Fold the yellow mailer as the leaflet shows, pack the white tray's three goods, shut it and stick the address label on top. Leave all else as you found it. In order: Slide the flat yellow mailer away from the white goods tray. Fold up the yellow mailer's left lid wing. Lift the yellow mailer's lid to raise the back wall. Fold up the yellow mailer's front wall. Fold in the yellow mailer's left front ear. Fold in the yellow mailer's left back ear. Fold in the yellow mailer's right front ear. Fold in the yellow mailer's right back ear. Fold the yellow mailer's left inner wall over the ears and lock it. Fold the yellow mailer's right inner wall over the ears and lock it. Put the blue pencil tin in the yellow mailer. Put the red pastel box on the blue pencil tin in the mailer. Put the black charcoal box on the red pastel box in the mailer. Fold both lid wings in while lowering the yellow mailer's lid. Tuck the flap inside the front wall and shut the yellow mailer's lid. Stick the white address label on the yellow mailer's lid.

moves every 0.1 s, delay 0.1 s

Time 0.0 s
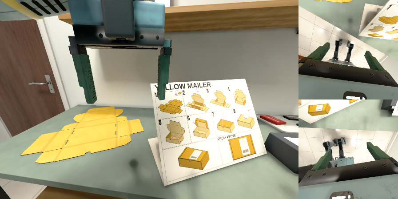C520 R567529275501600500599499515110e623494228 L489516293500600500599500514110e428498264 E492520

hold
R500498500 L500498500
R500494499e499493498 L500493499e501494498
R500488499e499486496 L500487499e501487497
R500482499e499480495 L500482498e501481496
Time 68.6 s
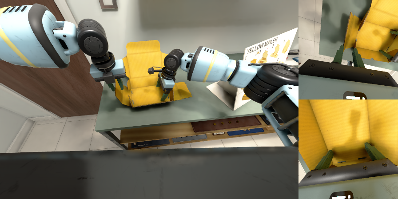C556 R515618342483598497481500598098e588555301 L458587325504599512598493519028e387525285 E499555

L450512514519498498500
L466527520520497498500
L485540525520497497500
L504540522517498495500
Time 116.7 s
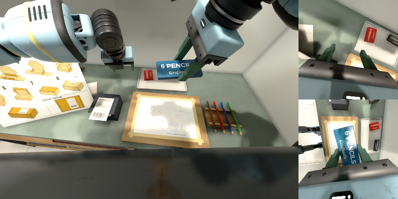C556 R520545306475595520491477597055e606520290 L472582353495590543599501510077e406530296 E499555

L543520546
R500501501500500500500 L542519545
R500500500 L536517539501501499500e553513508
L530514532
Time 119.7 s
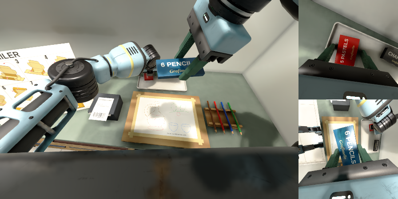C556 R520545306475595520491478597055e605520290 L498616380497590544600500508077e448552301 E499555

L500502500500500500497
hold
L500502500500500500497
hold
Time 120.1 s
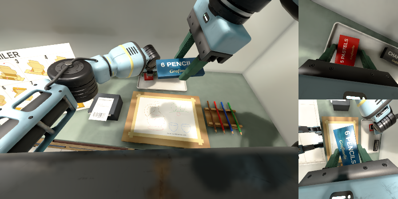C556 R520545306475595520491478597055e605520290 L498616380497590544600500508072e447552301 E499555

L500502500500500500497
hold
L500502500499500500497
hold
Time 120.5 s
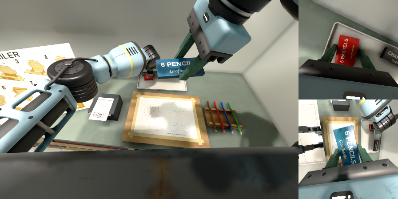C556 R520545306475595520491478597055e605520290 L498616380497590544600500508067e448552301 E499555

L499502500500500500497
hold
L500502500500500500497
hold
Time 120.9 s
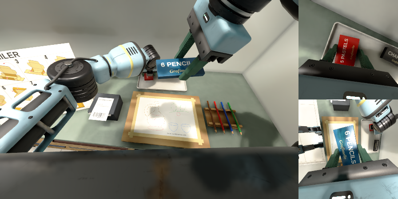C556 R520545306475595520491478597055e605520290 L498616380497590544600500508062e447552301 E499555

L500502500500500500497
hold
L500502500499500500497
hold
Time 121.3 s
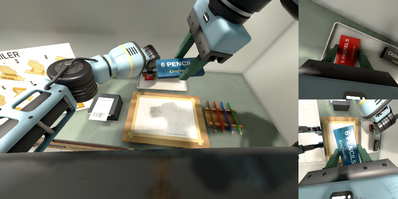C556 R520545306475595520491478597055e605520290 L498616380497590544600500508058e447552301 E499555

L499502500500500500497
hold
hold
R500500500
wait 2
L500485500
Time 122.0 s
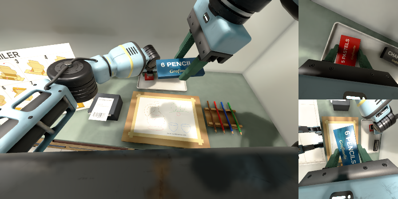C556 R520545306475595520491478597055e605520290 L498616380497590544600500508058e447552301 E499555

L498468499500501500500
L491458491500505501500
L482462481500510501497e455473503
L474470473501515501500
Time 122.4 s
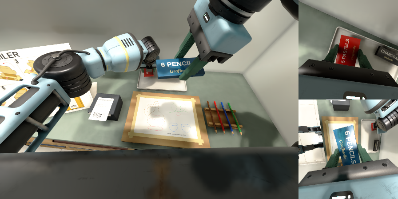C556 R520545306475595520491478597055e605520289 L495603377498590544600501503058e436543302 E499555

L469479466501519502500
L466483461500521503500
L463482458500523503500
L461481455500524503500e436485475
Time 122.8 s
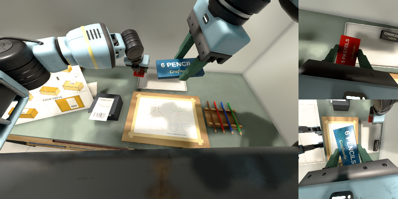C556 R520545306475595520491478597055e606520290 L482594362508589545597504475058e408537297 E499555

L460481454500525502500e438486469
L460478455500525502500
L462474456501525503500
L464469458502525502500
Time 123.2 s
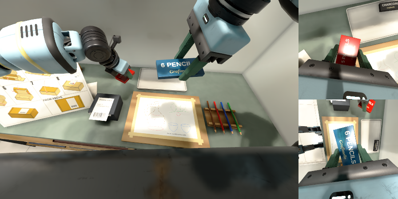C556 R520546306475595520491478597055e606520290 L465585343520589541581508442058e383532282 E499555

L466464460502525502500
L466461462502525502500
L467459462502525502500
L468458462501525501500
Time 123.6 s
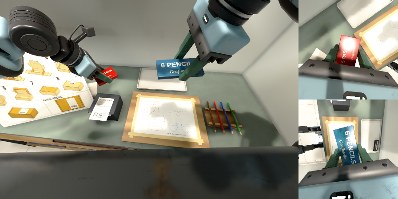C556 R520546306475595520491478597055e606520290 L450569326532588535555513417058e367530264 E499555

L469457463502525501500
L469457463502525501500e483495462
L468457463502525501500
L475467471502519501500
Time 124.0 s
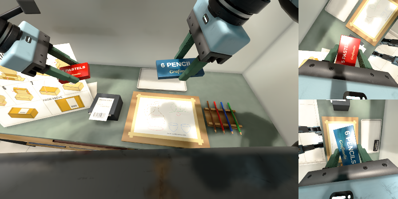C556 R520545306475595520491478597055e606520290 L437551309541588524522517404058e359529247 E499555

L488484485501510501500
L497496497
hold
hold
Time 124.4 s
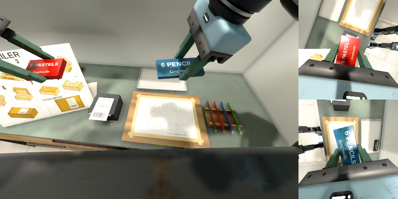C556 R520545306475595520491478597055e605520290 L432544304543588520508518402058e358529244 E499555

hold
B500501500
B500503500
B500505500
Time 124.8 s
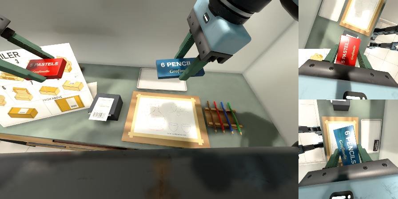C556 R520545306475595520491478597055e605520290 L432544304543588520508518402058e357529244 E499555

B500506500
B500507500
B500508500
B499510499
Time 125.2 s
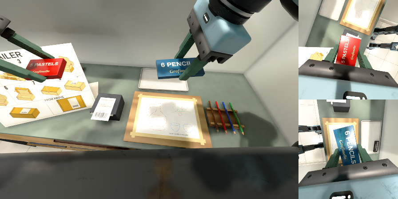C556 R520545306475595520491478597055e605520290 L432544304543588520508518402058e357529244 E499555

R500500500 B499511499
B500513500
B500514500
B499516499
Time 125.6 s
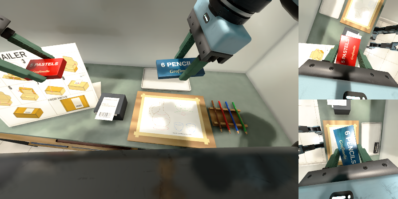C556 R520545306475595520491478597055e605520290 L432544304543588520508518402058e357529245 E499555

L500500500 B499517499
B500518500
B500519500
B499520499
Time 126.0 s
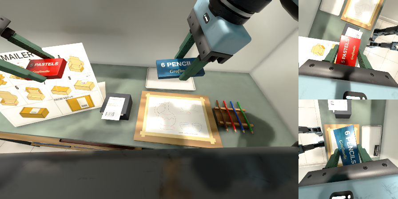C556 R520545306475595520491478597055e605520290 L432544304543588520508518402058e357529245 E499555

B499522499
B499523499
B499524499
B499526499
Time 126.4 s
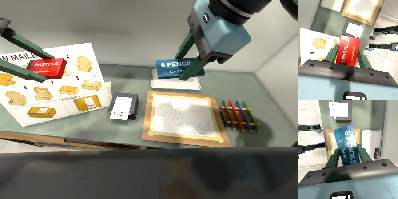C556 R520545306475595520491478597055e604520290 L432544304543588520508518402058e356529245 E499555

B499527500
B499528500
B499528499
B500530499
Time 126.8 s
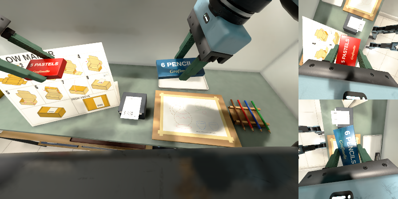C556 R520545306475595520491478597055e604520289 L432544304543588520508518402058e356529245 E499555

B500531499
B499531499
B499532499
B499534499
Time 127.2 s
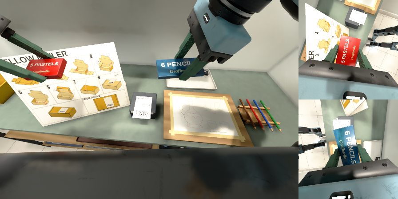C556 R520545306475595520491478597055e604520289 L432544304543588520508518402058e356529244 E499555

B499535499
B499535499
B499536499
B498536499
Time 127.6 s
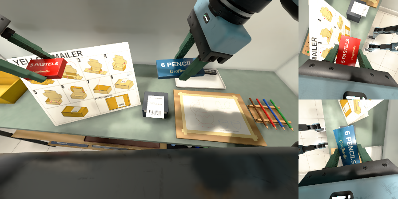C556 R520545306475595520491478597055e604520289 L432544304543588520508518402058e356529244 E499555

B498537499
B499538498
B499539498
B499539499
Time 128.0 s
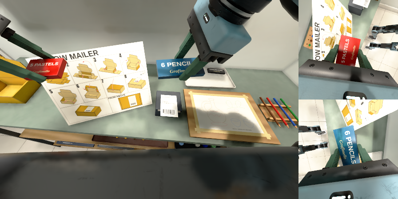C556 R520545306475595520491478597055e603520290 L432544304543588520508518402058e356529245 E499555

B499539499
B499540499
B499541499
B499541499
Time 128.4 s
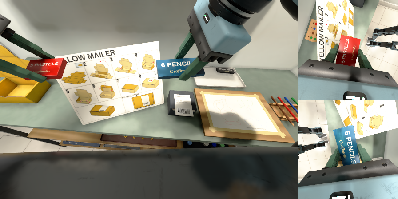C556 R520545306475595520491478597055e603520289 L432544304543588520508518402058e355529244 E499555

B498540499
B498541499
B499541498
B499541498
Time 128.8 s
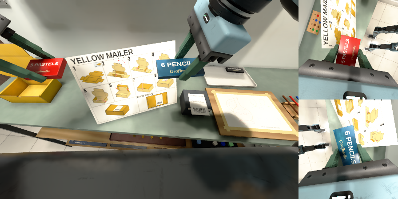C556 R520545306475595520491478597055e603520289 L432544304543588520508518402058e355529245 E499555

B499541499
B499542499
B499542499
B498542499
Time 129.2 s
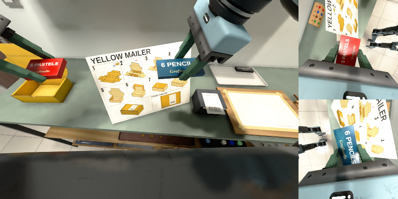C556 R520545306475595520491478597055e603520289 L432544304543588520508518402058e355529244 E499555

B498541499
B499541498
B499541498
B499541499
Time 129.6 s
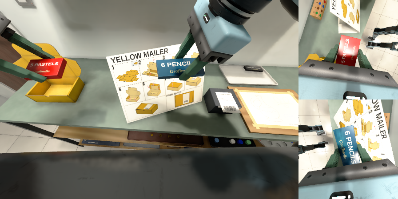C556 R520545306475595520491478597055e603520290 L432544304543588520508518402058e355529245 E499555

B499540499
B499540499
B499539499
B499539499
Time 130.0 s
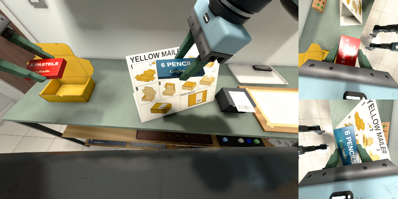C556 R520545306475595520491478597055e603520289 L432544304543588520508518402058e356529244 E499555

B498538499
B498538499
B499538499
B499537499
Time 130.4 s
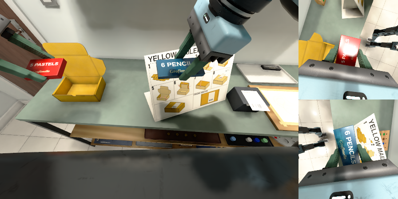C556 R520545306475595520491478597055e604520290 L432544304543588520508518402058e356529245 E499555

B499536498
B499535498
B499534499
B499534500
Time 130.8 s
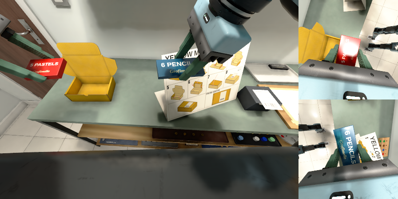C556 R520545306475595520491478597055e604520289 L432544304543588520508518402058e356529244 E499555

B499533499
B499532499
B499531499
B499530499
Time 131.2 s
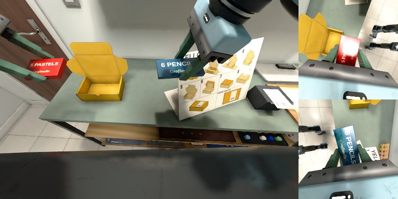C556 R520545306475595520491478597055e604520289 L432544304543588520508518402058e356529244 E499555

B499529499
B499527499
B499527499
B499526499
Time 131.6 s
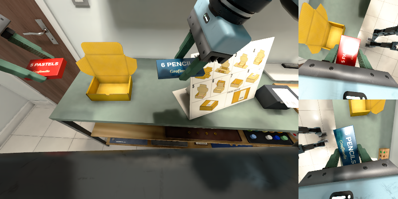C556 R520545306475595520491478597055e604520289 L432544304543588520508518402058e357529244 E499555

B499525499
B500523500
B500522500
B499521499
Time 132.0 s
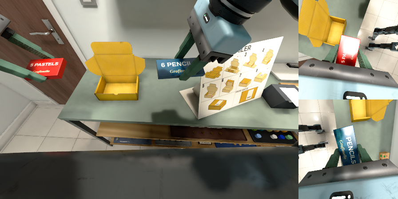C556 R520545306475595520491478597055e605520290 L432544304543588520508518402058e357529245 E499555

B499520499
B499518499
B500517500
B500516500
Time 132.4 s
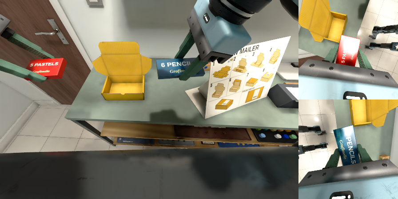C556 R520545306476595520491478597055e605520290 L432544304543588520508518402058e357529245 E499555

B500514500
B499513499
B499512499
B500510500
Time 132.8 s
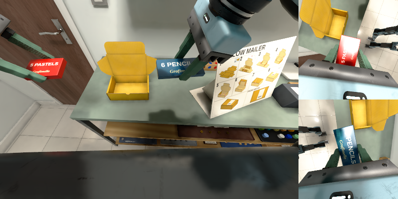C556 R520545306475595520491478597055e605520289 L432544304543588520508518402058e357529244 E499555

B500508500
B500507500
B500506500
B500505500
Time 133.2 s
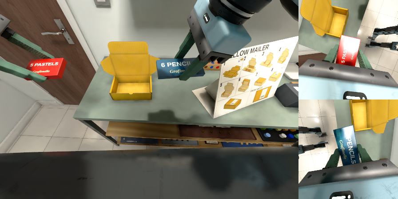C556 R520545306475595520491478597055e605520289 L432544304543588520508518402058e357529244 E499555

hold
B500502500
hold
hold
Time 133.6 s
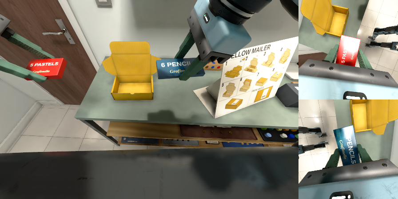C556 R520545306475595520491478597055e605520290 L432544304543588520508518402058e358529244 E499555

hold
hold
R483514511498501500500
R465527521496501500500
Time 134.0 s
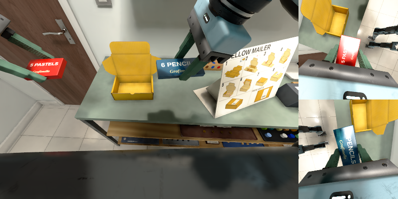C556 R519546306475595520491478597055e603521291 L432544304543588520508518402058e358529245 E499555

R458534526495501500500
R458533526495501500500
R458533525495502501500
R459532525495502501500e462513514
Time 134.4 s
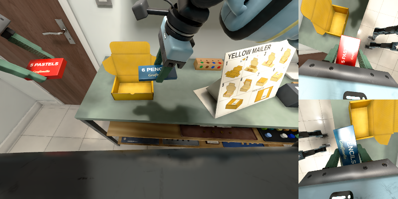C556 R502560317476596512493486599055e586528300 L432544304543588520508518402058e358529244 E499555

R459533526496501500500
R459534526496501500500
R462538525495502501500
R468541525495502501500
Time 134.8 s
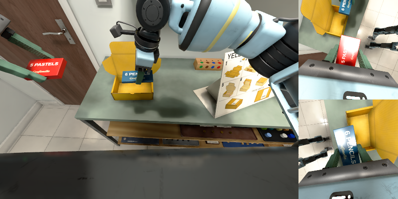C556 R484575328476597506495493600055e569535305 L432544304543588520508518402058e358529244 E499555

R480548523496501501500
R490549519496501501500
R497533512e492515500
Re497503500
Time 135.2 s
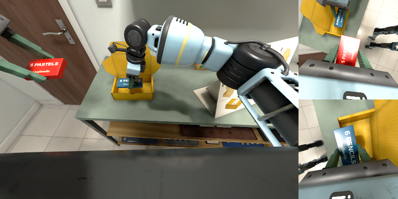C556 R477594337476597499497500600055e560546305 L432544304543588520508518402058e358529244 E499555

hold
hold
R500508510
R500515519
